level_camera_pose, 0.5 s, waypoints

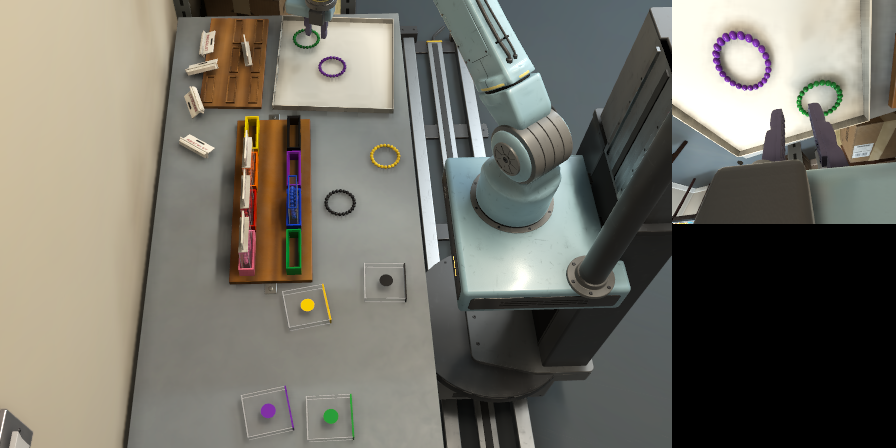R -30 1217 1279, 0 100 0, -96 0 27, 25. Base. Camera 1281, 0 85 53, 100 0 0
R493804570500600500404500527025 B500500500

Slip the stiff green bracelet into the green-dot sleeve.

R493809577500600500404500529025
